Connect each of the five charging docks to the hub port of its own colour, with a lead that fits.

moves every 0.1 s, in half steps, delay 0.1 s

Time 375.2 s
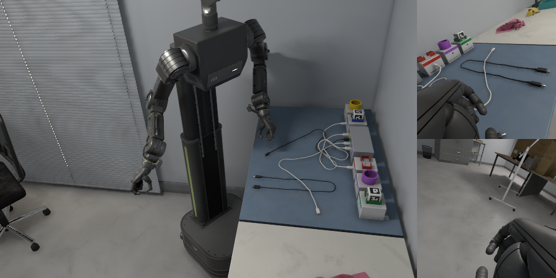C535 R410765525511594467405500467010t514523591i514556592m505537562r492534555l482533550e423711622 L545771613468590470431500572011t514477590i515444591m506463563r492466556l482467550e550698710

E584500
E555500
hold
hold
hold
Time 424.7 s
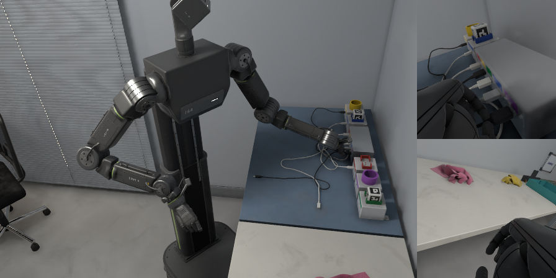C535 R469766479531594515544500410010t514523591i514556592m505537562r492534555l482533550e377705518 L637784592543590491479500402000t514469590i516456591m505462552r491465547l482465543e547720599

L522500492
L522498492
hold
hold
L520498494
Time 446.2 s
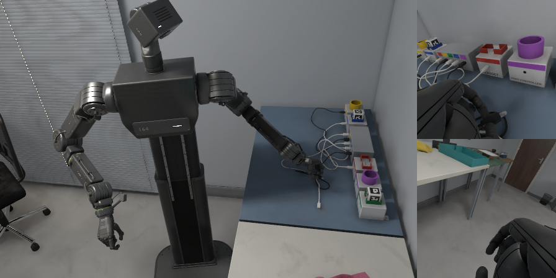C535 R398766464534594495485500401010t514523591i514556592m505537562r492534555l482533550e343705547 L595775545529590467426500433002t517473590i517453591m506463553r491464547l482465543e514698585

L487500570500490500500e477478523 B508503482
L489500564502492499500 B507503484
L491500556502492499500 B506503486
L493498548502494499500 B505502489
L495500536500494500500 B504501492
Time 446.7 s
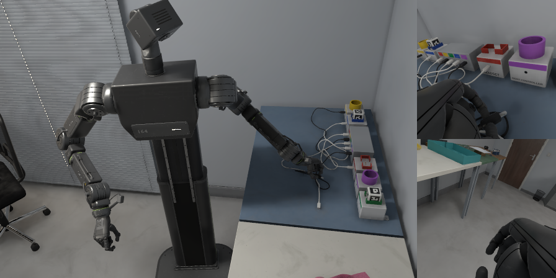C535 R394766463534594493480500402010t514523591i514556592m505537562r492534555l482533550e345705550 L595775546529590468426500433002t517473590i517453591m506463553r491464547l482465543e513695581

L495500526 B503501494
L495500517
hold
hold
Lt499494498i500505497
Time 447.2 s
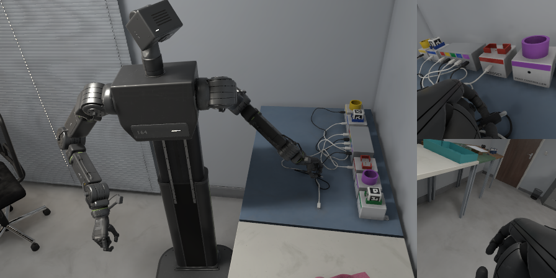C535 R394766463533594493478500402010t514523591i514556592m505537562r492534555l482533550e345705550 L594775547529590468426500432002t517473590i517453591m506463553r491464547l482465543e513694580

L500498500
hold
hold
hold
hold
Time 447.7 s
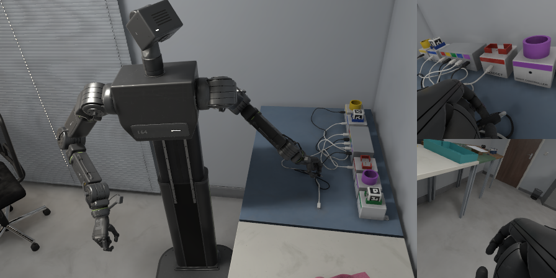C535 R394766463533594493478500402010t514523591i514556592m505537562r492534555l482533550e345705550 L594775548530590468426500432002t516473590i516453591m506463553r491464547l482465543e513694581

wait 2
L509504495500492500500
L521506491499484498500
L536510487499472498500
L545514482498464497500
L553516481498460497500
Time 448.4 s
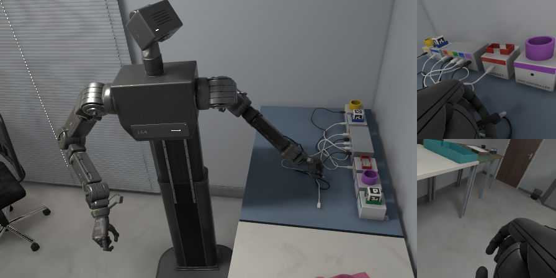C535 R394766463533594493478500402010t514523591i514556592m505537562r492534555l482533550e345705550 L597776547532590470431500428002t516473590i516453591m506463553r491464547l482465543e514697578

L556516481498458497500
L556518481499456496500t500493497i501507497e548546431
L556518481499454496500t501491496i502508496
L556520481499454496500t501490495i502509494
L556520481500456497500t501489494i502510493
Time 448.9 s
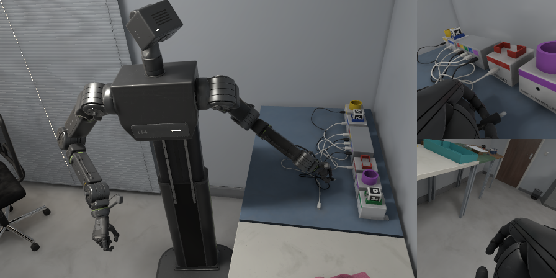C535 R394766463533594493478500402010t514523591i514556592m505537562r492534555l482533550e345705550 L609780544542588480457500410002t516472590i517453592m506463553r491464547l482465543e524708563

L552518485500462497500t501488494i501512492
L546518484500468497500t501487493
L540516489
L534514491
L523510494500496500500
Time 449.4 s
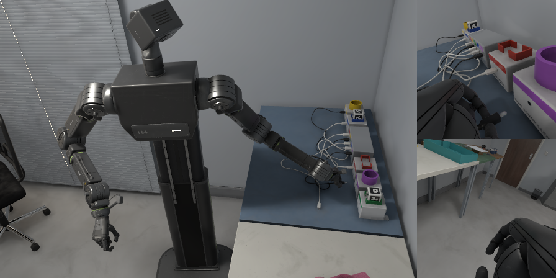C535 R394766463533594493478500402010t514523591i514556592m505537562r492534555l482533550e345705550 L619784541547587489478500402002t516472590i516453592m506463553r491464547l482465543e532712551

Lt500491496i501508495
Lt500495498i500505497
Li501505497
hold
hold
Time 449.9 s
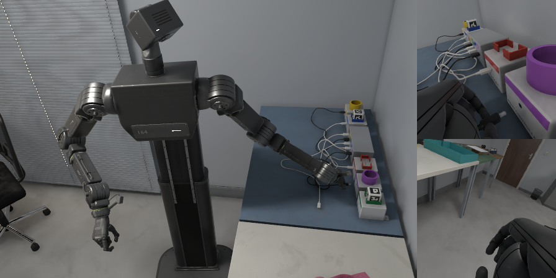C535 R394766463533594493478500402010t514523591i514556592m505537562r492534555l482533550e345705550 L622785540547587490480500402002t516473591i515453592m506463553r491464547l482465543e535712547

hold
hold
L499498498
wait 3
L510498500501502502500
L518496501502506503500
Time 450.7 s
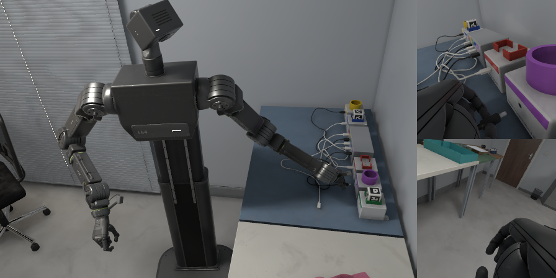C535 R394766463533594493478500402010t514523591i514556592m505537562r492534555l482533550e345705550 L622785540547588490479500402002t516472591i516453592m506463553r491464547l482465543e535712547

L523496500501508504500
L522498498
L514498499500504503500
hold
hold
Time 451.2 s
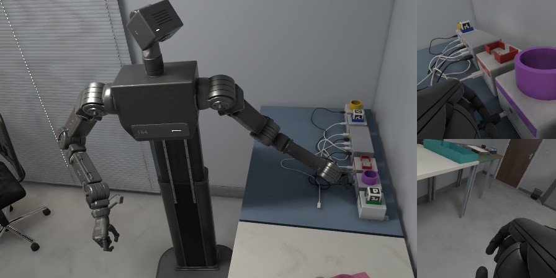C535 R394766463533594493478500402010t514523591i514556592m505537562r492534555l482533550e345705550 L626785540545589489476500403002t516472591i516453592m506463553r491464547l482465543e538711545

hold
L503498500502502499500
L506498501
L507498499
L507498499
L506500498
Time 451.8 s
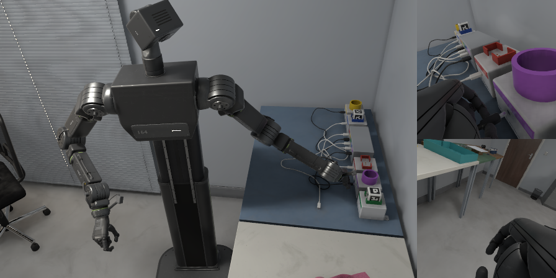C535 R394766463533594493478500402010t514523591i514556592m505537562r492534555l482533550e345705550 L627785540545589489475501403002t516472591i516453592m506463553r491464547l482465543e539710545

L506500498
L506500498
L507498499
hold
L504498499t501493496i501507496
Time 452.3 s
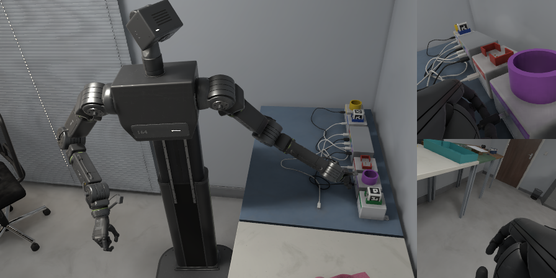C535 R394766463533594493478500402010t514523591i514556592m505537562r492534555l482533550e345705550 L628785540545589489475501403002t515472590i516453592m506463553r491464547l482465543e540710544

Lt501492496i501508495
Lt502490495i502509494
Lt502489495i502510494
Lt502488494i501512493
Lt502488494i498513491
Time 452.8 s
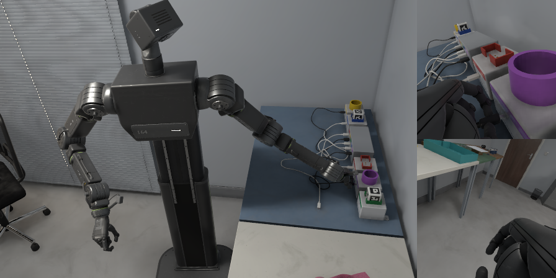C535 R394766463533594493478500402010t514523591i514556592m505537562r492534555l482533550e345705550 L628785540545589489475501403001t515471590i520453592m506463553r491464547l482465543e540710543

Lt503486493i500515490
L500498497t503489495i502511493
Lt503492496i502508495
L504500499t503490495i502510494
L506500498t503488494i503511493
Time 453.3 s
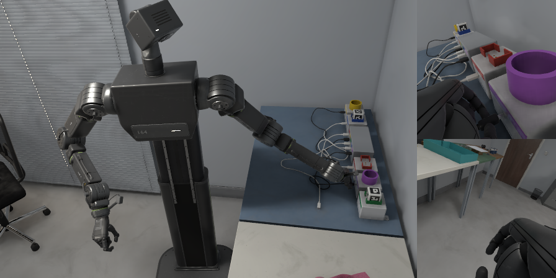C535 R394766463533594493478500402010t514523591i514556592m505537562r492534555l482533550e345705550 L628785540545589489475501403002t515472590i516453592m506463553r491464547l482465543e540710543

L509500495t503486493i502513491
L509500493t503485492i503515490
L509500493t503483490i504516489
L509500493
hold
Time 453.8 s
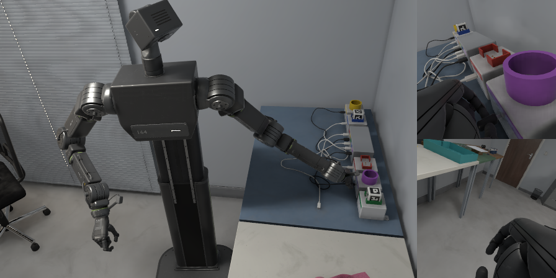C535 R393766463533594493478500402010t514523591i514556592m505537562r492534555l482533550e345705550 L629785539545589489475501403002t516472590i515453591m506463553r491464547l482465543e541710542

hold
L508500497
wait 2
L502500499t502484491i504515490
L498498501t501493497i502507496
Lt500501500i500501500
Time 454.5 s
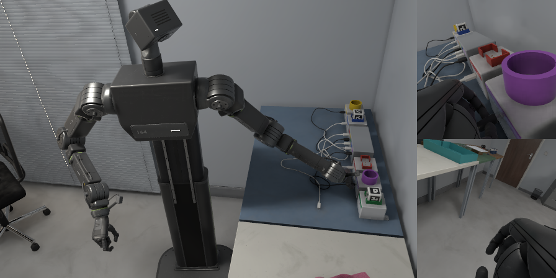C535 R393766463534594493478500402010t514523591i514556592m505537562r492534555l482533550e345705550 L629785539545589489475501403002t516472590i515453592m506463553r491464547l482465543e541710542

Li500499500
L496500501t500502500i499498500
L488500502501498502500t500502500i499497500
L481500502501496502500t500504500i499496500
L475500504501496504500i500496500m500500501r500500501l500500501
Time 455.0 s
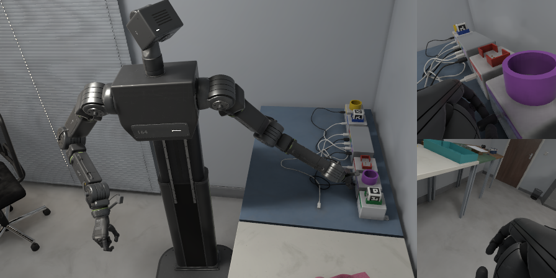C535 R394766463533594493478500402010t514523591i514556592m505537562r492534555l482533550e345705550 L629785539545589489475501403005t516474590i515451592m506463553r491464547l482465543e541710542

L477500503500496503500t499500500i499497500m500501505r500501504l500501503
L478500505500496503500i500498500m500500505r500501503
L482500504500496503500m500500505r500502505l501501504
L487500503m500500505r500500503l500500503
Lr500499503
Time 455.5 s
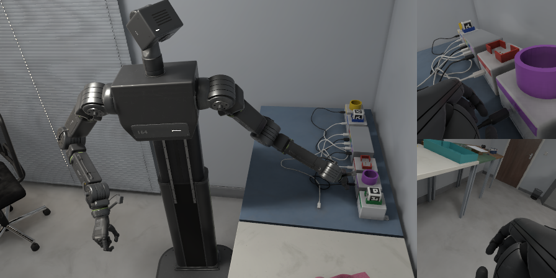C535 R394766463533594493478500402010t514523591i514556592m505537562r492534555l482533550e345705550 L624785540543590490478500402008t515476590i515446592m506463559r491466552l482466547e538711545

Lr500500502l500500501
Ll500500501
hold
Lr500501501l501500501
hold
L499498498t499495500i500505500l501501501
L498496497
Li501505500
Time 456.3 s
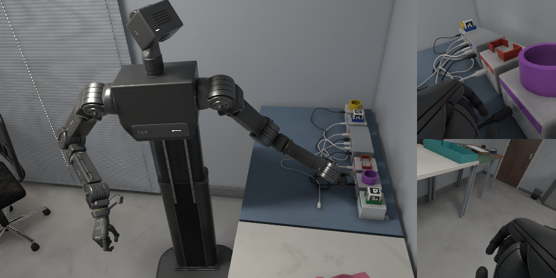C535 R394766463533594493478500402010t514523591i514556592m505537562r492534555l482533550e345705550 L624785540543590491478500402005t515473590i515448592m506463562r491466555l482467550e537711545

L499496498500498500500i501505500
L499498498i500505500
Lt500498500i500505499
Lt500497500i500504499
Lt501498499
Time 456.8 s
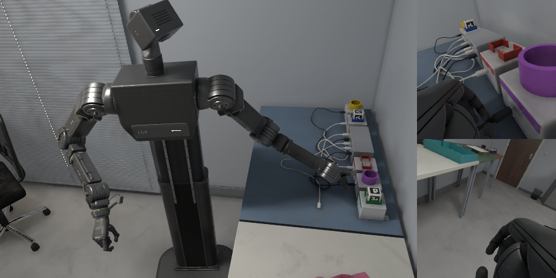C535 R394766463533594493478500402010t514523591i514556592m505537562r492534555l482533550e345705550 L624785540543590491479500402000t514470591i516455592m506463562r491466555l482467550e537711545

L500498500t502492496i502509495m500500499r500500498l500500499
L503498500t502487492i503514490m500500497l500500498
L506496501t502485491i503515489r500500497l501500498
L509496498i503514490m500500497l501500498
L512498496m500500497r500500498l501500498
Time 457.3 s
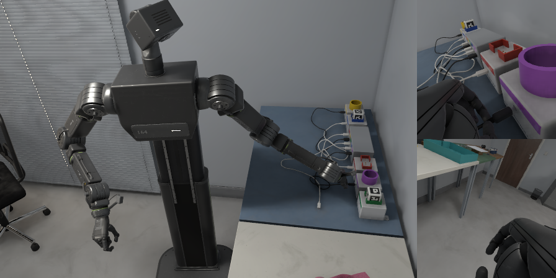C535 R394766463533594493478500402010t514523591i514556592m505537562r492534555l482533550e345705550 L624785540543590491479500402000t515469590i516456592m506463559r491467553l482467548e538711545

L513498494r500500498l500500498
L517500492m500500497r500500498l500500498
L519500492
L521500491m500500498r500500498l500499498
L523500490500502500500
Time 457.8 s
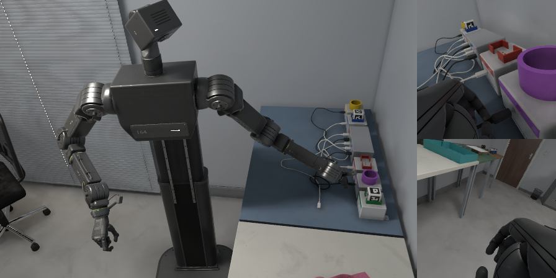C535 R393766463534594493478500402010t514523591i514556592m505537562r492534555l482533550e345705550 L624784540543590491480500402000t513468589i516456592m506463555r492467550l482467545e539711544

L524500489m500499498r500499498
L526500487
hold
hold
hold
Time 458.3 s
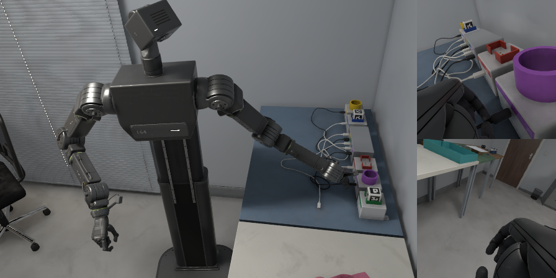C535 R393766463534594493478500402010t514523591i514556592m505537562r492534555l482533550e345705550 L626785540543590492480500402000t513468589i516456592m506462553r492466548l482466544e540711542

hold
L509498495r500499499l500499499e505494506
L499498498500500500500t503491495i502509493m500501502r500499501l500500501e497496515
L497498500t502500499i500498498m500500505r500500503l500500503
Lt502507502i499490500m499501508r500501507l501502506
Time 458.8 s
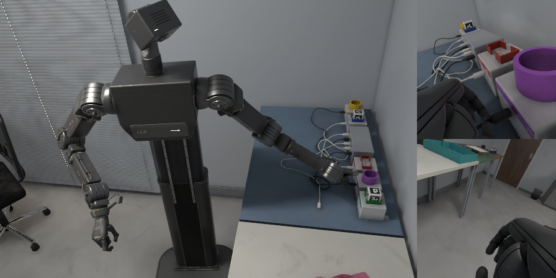C535 R393766463534594493478500402010t514523591i514556592m505537562r492534555l482533550e345705550 L626785540543590492480501402000t513468589i516456592m506463554r492465548l482466544e540710543

Lt501508502i498489501m499501507
Lt501507501i498490501m500501503l500500502
Lt500503500i499496500m500500502r500500502l500500501
Li500500499l500500501
Li500502500
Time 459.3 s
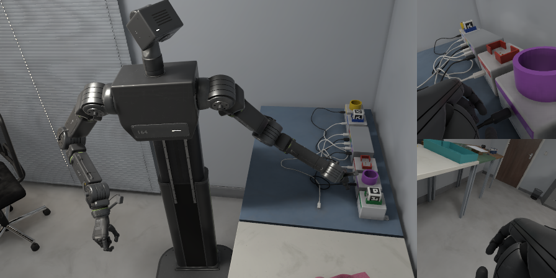C535 R394766463533594493478500402010t514523591i514556592m505537562r492534555l482533550e345705550 L626785540543590492480500402010t514476591i514444592m505464562r492466555l482467549e540710544

hold
L493488501t500502500i500499500
L478468502
L464454500500506500500t500501500
L456452496500520500500
L455462495500532500500
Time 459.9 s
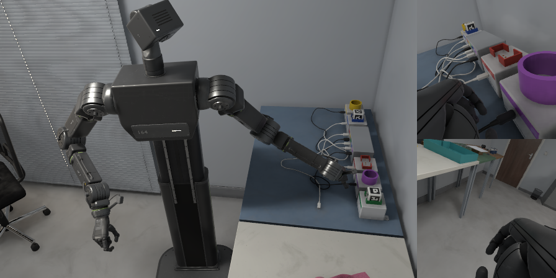C535 R394766462533594493478500402010t514523591i514556592m505537562r492534555l482533550e345705550 L623781540543590492479501402012t514478591i514444591m505464562r492466556l482467550e537710548

L458472492500544500500
L463482491500548500500
L465488492500550500500
L465490492498552501500e471466564
L467492491498552501500e476462560
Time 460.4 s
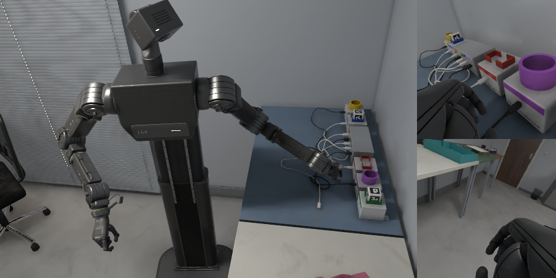C535 R394766463533594493478500402010t514523591i514556592m505537562r492534555l482533550e345705550 L615775538538590480451501413012t514478591i514443591m505464562r492466556l482467550e527706564

L466494489498552501500e481460556
L466496489500552500500e485460548
L466498489500552500500e486460544
L466500489498552501500e491458540
L466500486498552501500e496458537
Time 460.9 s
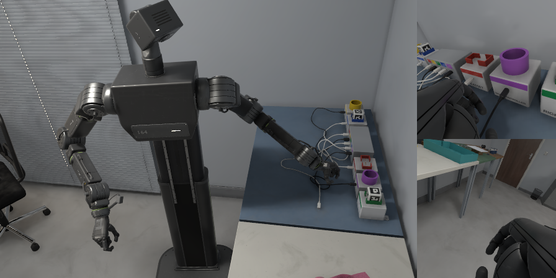C535 R394766463533594493478500402010t514523591i514556592m505537562r492534555l482533550e345705550 L609774536529590469426501433012t514478591i514443591m505464562r492466556l482467550e524700572

L469500486498552501500e502458532
L468500485498552501500e506460526
L468502485498550501500e510462523
L468504485498550501500e511464520
L469506484500550500500e517466515
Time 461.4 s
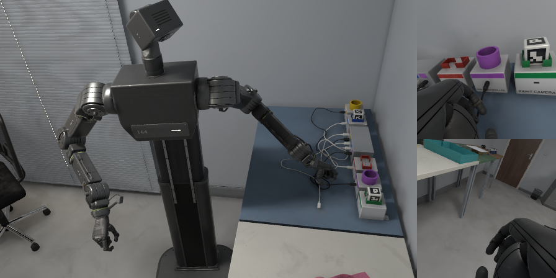C535 R394766463533594493478500402010t514523591i514556592m505537562r492534555l482533550e345705550 L602775533516590460407500462012t514478591i514443591m505464562r492466556l482467550e524692578

L470506485500552500500
L471508482500552500500
L474512483498552501500
L475516481498552501500
L478516482498548501500
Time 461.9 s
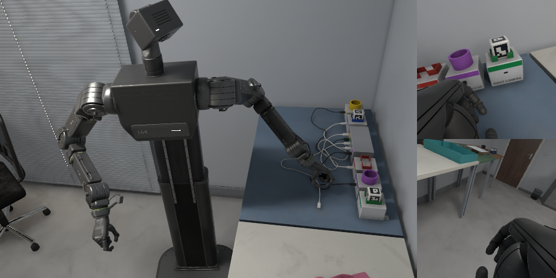C535 R394766463533594493478500402010t514523591i514556592m505537562r492534555l482533550e345705550 L595776530501590457400500497012t514478591i514443591m505464562r492466556l482467550e528686580

L482518484500542500500
L486520483500532500500
L491528482
L494526482
L496520488
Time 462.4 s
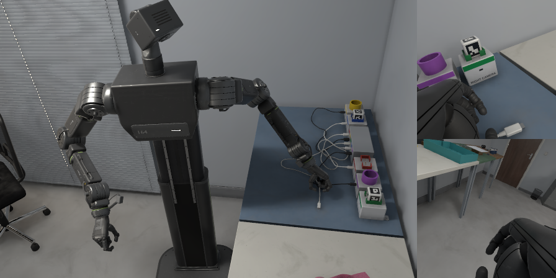C535 R394766463533594493478500402010t514523591i514556592m505537562r492534555l482533550e345705550 L592780527490590457403500523012t514478591i514443591m505464562r492466556l482467550e532686578

hold
hold
hold
hold
L499510493500502500500
L500522487500504500500
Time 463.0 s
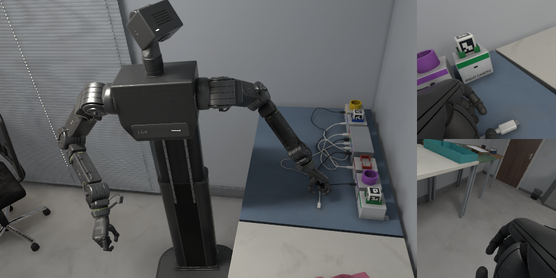C535 R394766463533594493478500402010t514523591i514556592m505537562r492534555l482533550e345705550 L591783526489590458403500524012t514478591i514443591m505464562r492466556l482467550e532689576

L498536478500508500500
L497546474500508500500
L496544475500508500500
L497538480500506500500
L497526487
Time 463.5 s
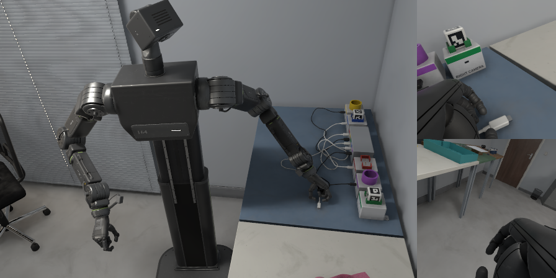C535 R394766463533594493478500402010t514523591i514556592m505537562r492534555l482533550e345705550 L591790522487590458404500529012t514478591i514443591m505464562r492466556l482467550e533696570

L498516491
L499508496
hold
hold
hold
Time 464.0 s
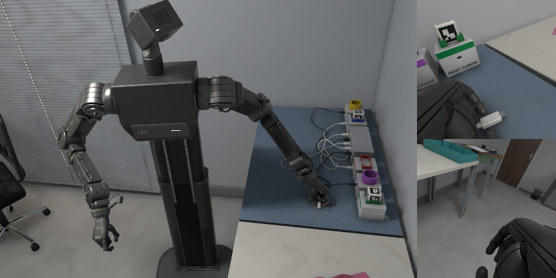C535 R394766463533594493478500402010t514523591i514556592m505537562r492534555l482533550e345705550 L591793520486590458405500530012t514478590i514443591m505464562r492466556l482467550e534697569

hold
hold
L499502498
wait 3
Lt500495500i500505500
hold
hold
Li501505500
hold
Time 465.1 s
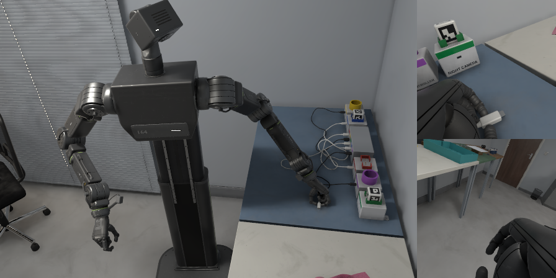C535 R394766463533594493478500402010t514523591i514556592m505537562r492534555l482533550e345705550 L591793520487590458405500530005t515473590i515448591m505464562r492466556l482467550e534697568

Lt500499500i501505500
Lt500501500i500501500
Lt500498499i500503498m500500499r500500498l500500499
L499504498t501494497i501506496m500500497l500500498
L500502500i501507496r500500497l501500498
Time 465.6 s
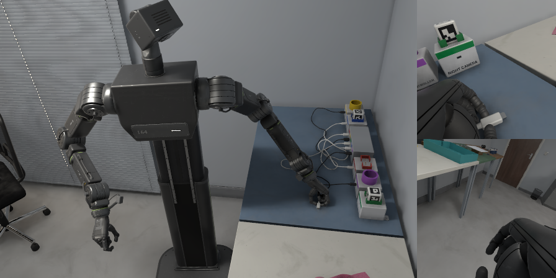C535 R394766463533594493478500402010t514523591i514556592m505537562r492534555l482533550e345705550 L591793520487590458405500530003t515473590i515451591m505464562r492466555l482467549e534697568

Lt500495498i501505498m500500497l501499498
Lt500494498i501506498m500500497r500500498l501499498
Li501507497r500500498l500500498
Lt500492497i501508496m500500497r500500498l500500498
Lr500500498l500500498
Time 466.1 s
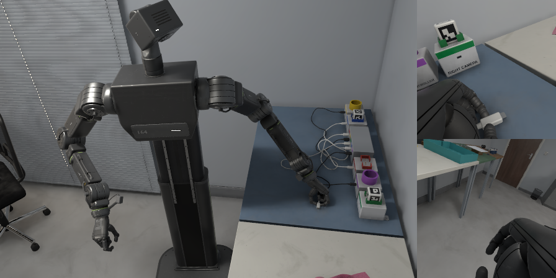C535 R394766463533594493478500402010t514523591i514556592m505537562r492534555l482533550e345705550 L591793520487590458405500530002t515473590i515452591m505464557r492466551l482467546e534698568

Lm500500498r500500498
Lm500500498r500500498l500500498
hold
L500496500t501491496i502509495m500499499r500499499l500499499
L499482498500498500500t501488494i502511493m500499499
L499466496500494500500t501489495i502510494
L499458496500482500500t501494498i500507497m500499499r499499499l500499499
